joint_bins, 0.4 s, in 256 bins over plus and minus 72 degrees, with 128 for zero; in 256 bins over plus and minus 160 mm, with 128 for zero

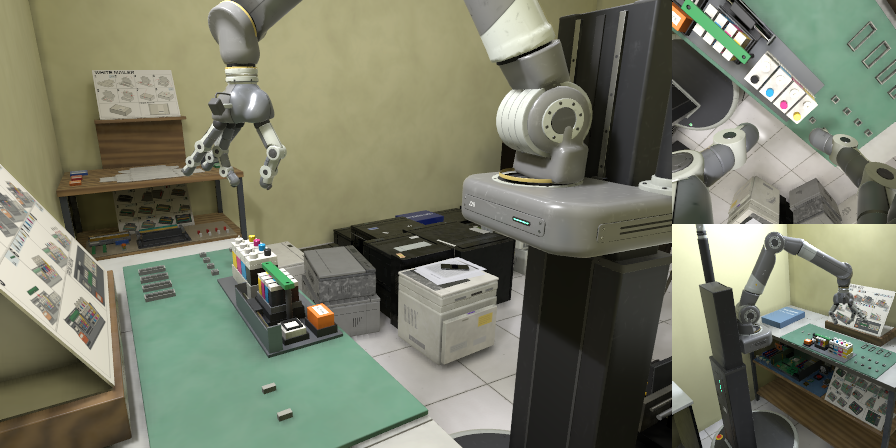R joints 13 22 -20 101 -10 69 -13, 526 -259 241, 1 0 -100, 74 -67 1, 50, tips 0 -37 176, 30 125 157, 0 36 178, -30 125 157. Torso joints 777. Camera 650 628 394, -31 -91 -28, -94 33 -3

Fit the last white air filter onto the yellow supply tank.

127 127 128 129 127 129 129 84 128 128 128 128 128 128 128 128 128 128 128 128 128
